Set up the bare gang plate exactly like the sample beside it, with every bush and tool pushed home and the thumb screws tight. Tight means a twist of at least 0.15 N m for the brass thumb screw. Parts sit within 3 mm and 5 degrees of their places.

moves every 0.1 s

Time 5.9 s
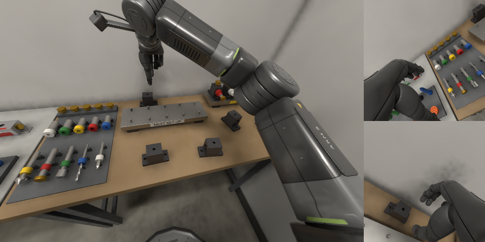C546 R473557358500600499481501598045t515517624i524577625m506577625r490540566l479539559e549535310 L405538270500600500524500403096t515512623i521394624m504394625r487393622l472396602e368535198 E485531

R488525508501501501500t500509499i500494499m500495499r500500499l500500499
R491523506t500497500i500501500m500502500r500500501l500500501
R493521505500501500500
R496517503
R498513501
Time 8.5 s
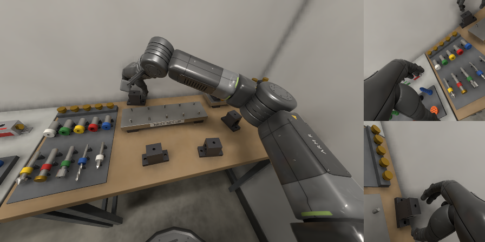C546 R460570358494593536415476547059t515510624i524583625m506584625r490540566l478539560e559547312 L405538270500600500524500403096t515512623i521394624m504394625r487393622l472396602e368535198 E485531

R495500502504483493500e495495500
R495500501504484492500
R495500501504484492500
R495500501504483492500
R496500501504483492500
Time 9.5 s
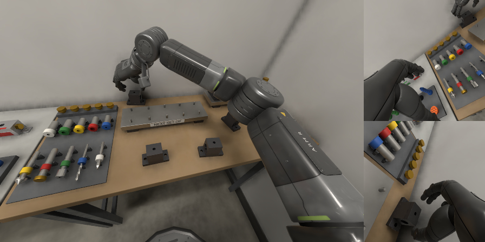C546 R454570360497589545400499494059t515510624i524583625m506584625r490540566l478539560e549545312 L405538270500600500524500403096t515512623i521394624m504394625r487393622l472396602e368535198 E485531

hold
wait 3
R502498499
R503497499
hold
hold
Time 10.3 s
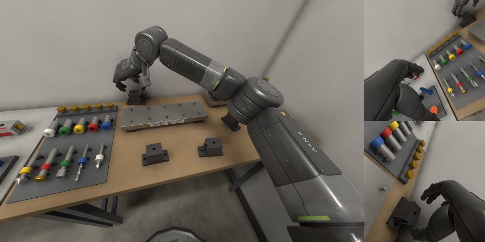C546 R455570361497589545400500494059t515510624i524583625m506584625r490540566l478539560e548545312 L405538270500600500524500403096t515512623i521394624m504394625r487393622l472396602e368535198 E485531

hold
R499507503
R497515506
R498519506
R499516503
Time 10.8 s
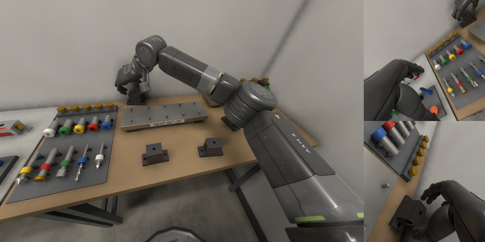C546 R454577363498589545400500494059t515510624i524583625m506584625r490540566l478539560e547548312 L405538270500600500524500403096t515512623i521394624m504394625r487393622l472396602e368535198 E485531

R500509500
R501503499
hold
Rt500502500i500497500m500497500
Rt500508500i500491500m500492500
Rt500511500i500488500m500488500
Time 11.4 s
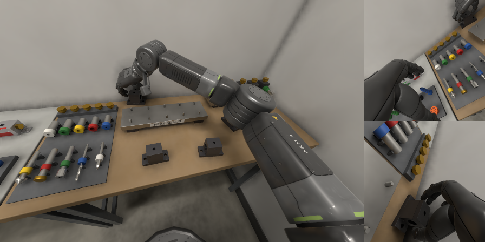C546 R453579363497589545400500494054t515512624i524580625m506581625r490540566l478539560e547549312 L405538270500600500524500403096t515512623i521394624m504394625r487393622l472396602e368535198 E485531

Rt500511500i500489500m500488500
Rt500505500i500499500m500495500
Rt500506499i499496499m500496499r500500499
Rt502524494i498488497m500489496r500500497l501500498
Rt504540485i498479494m499481492
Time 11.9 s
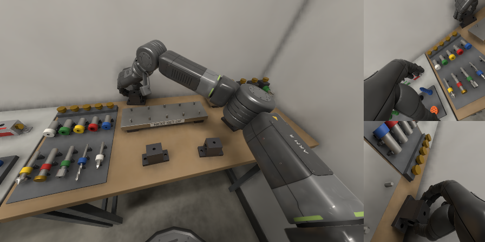C546 R453579363497589545400500494039t515520624i523574625m506574626r490540565l479539559e547549312 L405538270500600500524500403096t515512623i521394624m504394625r487393622l472396602e368535198 E485531

Rt505543482i498477493m499478490r500500497l501500497
Rt505544482i498475493m499476491r500500497l501500497
Rt504542483r500500497
Rt504540484i497477494m500478492r500500497l501500498
Rt503536487i497480495m500481493r500500497l500500498
R501497499t503529491i498484496m500484495l500500498
R501489499t502524493i499486497m499487496r500501497l500500498
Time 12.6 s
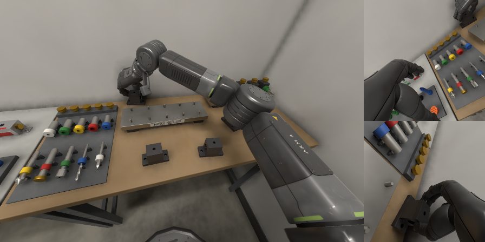C546 R453578363498589545400500494038t515521624i523573625m506573625r491540559l479539554e547549312 L405538270500600500524500403096t515512623i521394624m504394625r487393622l472396602e368535198 E485531

R501479498t501521494i499487497m499488496l500501498e499487498
R502466491501501501500t500520495i499488498
R503457484500503501500m500489497r499501499
R503464481498507501500t500525494i499486497m500487496r499501499l500501499
R503478483497513502500t500529492i499485496m500486495
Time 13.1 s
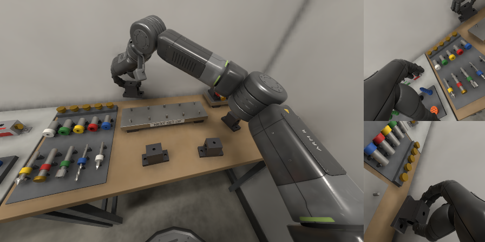C546 R454564358499590544400499500039t516519624i524573626m506573626r490541557l479540552e548540311 L405538270500600500524500403096t515512623i521394624m504394625r487393622l472396602e368535198 E485531

R503491486496516501500t500530491i498485496r500501499l500501499
R502495489496516501500m499486495r500501499l500501499
R502496489497516501500r500502499
R502496488498517501500
R502496488498517501500e494489497
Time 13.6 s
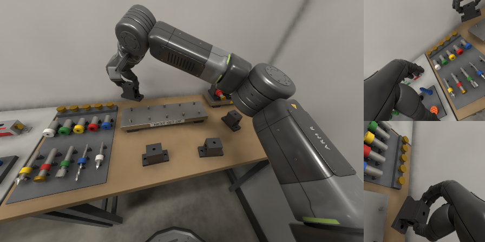C546 R455562352509592538404498527038t515519624i524572625m506573625r490543556l478542551e548536310 L405538270500600500524500403096t515512623i521394624m504394625r487393622l472396602e368535198 E485531

R502497488498516500500e493488496
R502497489498516500500t501529492e491489496
R501496489498516500500
R502497489499517499500t501528492i499486497
R502496488499517499500
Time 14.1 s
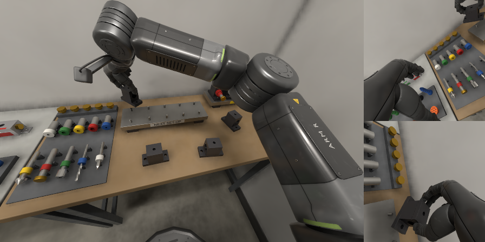C546 R456562346520593529418499558038t515519624i524572625m506573625r490543556l478542551e544531308 L405538270500600500524500403096t515512623i521394624m504394625r487393622l472396602e368535198 E485531

R502496488500517499500t501527493i499487497m500487496
R501496489500516498500
R501497489500516498500t500525493m500488496
R502498489501516498500
R502497489501517498500t500524494i499488497
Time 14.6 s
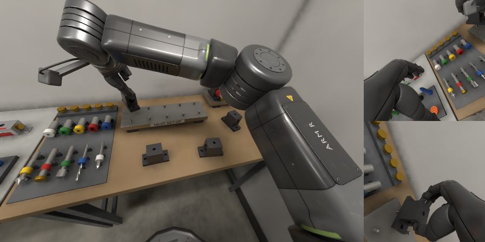C546 R457563340531593521440501580038t515519624i524573625m507573626r490543556l478542551e536527306 L405538270500600500524500403096t515512623i521394624m504394625r487393622l472396602e368535198 E485531

R502496489502517497500t500525493
R502497489502516497500t501526493i498487497e479492490
R502497489502516497500m499487495
R502497490502515497500
R501497490502513497500
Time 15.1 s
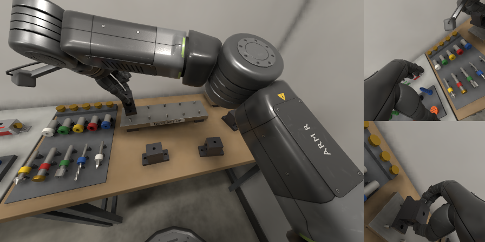C547 R458562334541590513467501594038t515519624i524573625m507573625r490543556l478542551e526523300 L406538270500600500524500403096t515512623i521394624m504394625r487393622l472396602e369534198 E485531

R501502493502509498500t501528493i499486497
R501505495501505498500t501528492m499486495
R502504498
hold
hold
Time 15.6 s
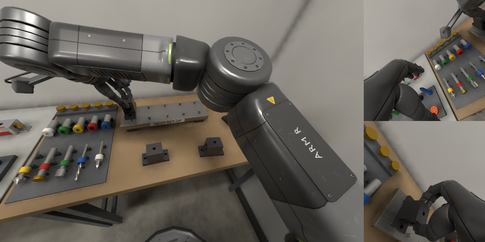C547 R458564332544589511476500597038t515519624i524573625m506573625r490543556l478542551e523524299 L406538270500600500524500403096t515512623i521394624m504394625r487393622l472396602e369534198 E485531

hold
hold
Rt501527493m499487496
R500497499500501502500
R499498499500501504500
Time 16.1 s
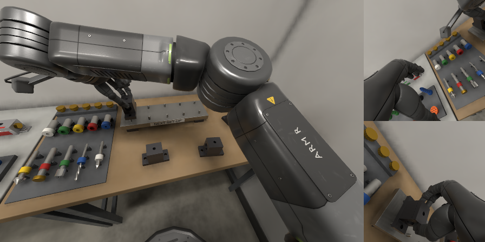C547 R458564332543589511476500597038t515519624i524573625m506573626r490543556l478542551e523525299 L406538270500600500524500403096t515512623i521394624m504394625r487393622l472396602e369534198 E485531

R500499499500500504500
R501501500
R501501499
R500501499
R500500499t500526493i498487497
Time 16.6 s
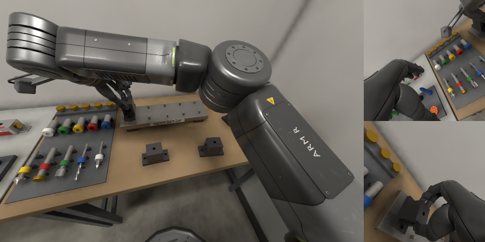C547 R457566332540591511476499597038t515519624i524573626m506573626r490543556l478542551e524526300 L406538270500600500524500403096t515512623i521394624m504394625r487393622l472396602e369534198 E485531

R501499499
hold
hold
hold
R501499499
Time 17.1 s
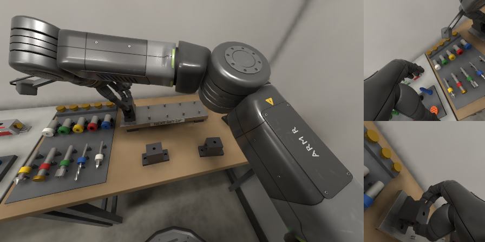C547 R457567333540591511476499597038t515519624i524573625m506573626r490543556l478542551e524526301 L406538270500600500524500403096t515512623i521394624m504394625r487393622l472396602e369534198 E485531

R501501499
R501502499
R502503499t500520496i499490498m500490497
Rt500507499i500497499m500496499
R501499499t500499500i500501500m500501500
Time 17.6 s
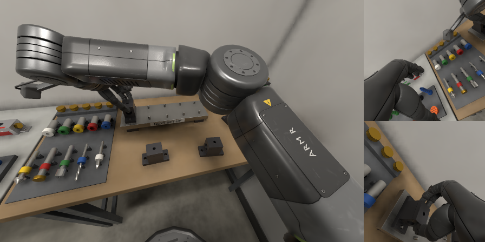C547 R457569333540591511476499597041t515518625i524573625m506573626r490543556l478542551e524527301 L406538270500600500524500403096t515512623i521394624m504394625r487393622l472396602e369535199 E485531

Rt500499500i500502500
Rt500499500i500502500m500502500
Rt500498500i500502500m500502500
Rt500495500i500505500m500506500r500499501l500499501
Rt500493500i500507500m500508500r500499502
Rt500495500m500506500r500498506l501498505
Rt500498500r500499504l501499504
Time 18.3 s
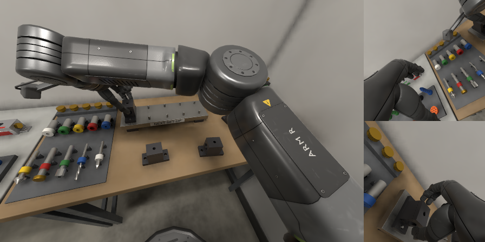C547 R457569333540591511476499597056t515511625i524581625m506582626r490542558l478540552e524528301 L405538270500600500524500403096t515512623i521394624m504394625r487393622l472396602e368535199 E485531

Rr500498507l501498504
Rr500499505l500499505
hold
Rr500500502
hold
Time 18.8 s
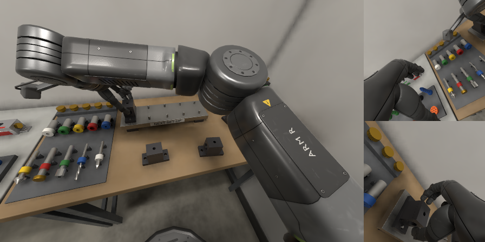C547 R457569333540591511476499597057t515511625i524582625m506582626r490540565l478539559e524528301 L405538270500600500524500403096t515512623i521394624m504394625r487393622l472396602e368535199 E485531

R501497499
R501487499
R503478497t500499500i500501500m500501500
R507476492498496501500e509485498
R511481487496491502500e520481501
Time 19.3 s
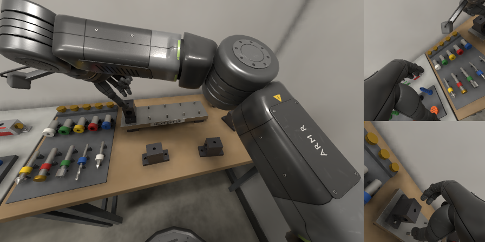C546 R459562331539591511472501596058t515510625i524583625m506583626r490540566l478539559e525524301 L405538270500600500524500403096t515512623i521394624m504394625r487393622l472396602e369535199 E485531

R513489485494487503500e526486505
R513496485492485503500e528496509
R513498486492484503500e528501509
R512499486492483503500e528504509
R512498485493482503500
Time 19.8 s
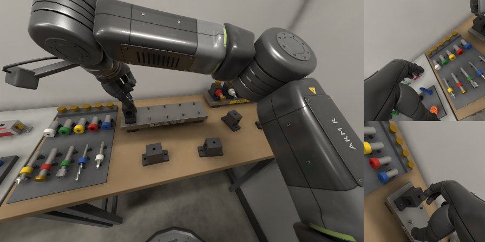C546 R465560323531595508445511583058t515510625i524583625m506583626r490540566l478539559e540521305 L405538270500600500524500403096t515512623i521394624m504394625r487393622l472396602e368535199 E485531

R513499485493483503500
R513498485493483504500
R512498486493483504500
R512499486494483503500
R512499486494482503500e520517506
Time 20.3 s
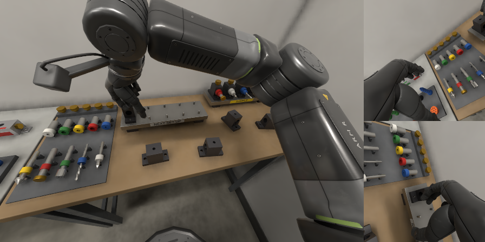C546 R470560315523597506421515559058t515510625i524583625m506583626r490540566l478539559e554526308 L405538270500600500524500403096t515512623i521394624m504394625r487393622l472396602e368535199 E485531

R512499485494482504500e520520506
R513499485495482504500e520517504
R513499486495483504500
R512498486496483504500
R512499486496482504500
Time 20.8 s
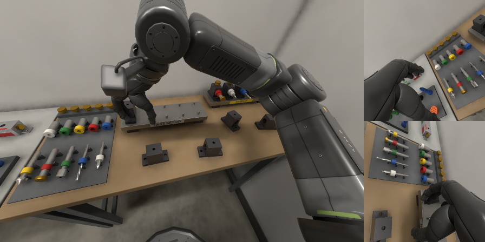C546 R476561308514599504405512528058t515510625i524583625m506583626r490540566l478539559e564536311 L405539270500600500524500403096t515512623i521394624m504394625r487393622l472396602e368535199 E485531

R512499485496482504500
R512499486496482504500
R513499486497482504500
R513499486497482505500
R512500485497482505500
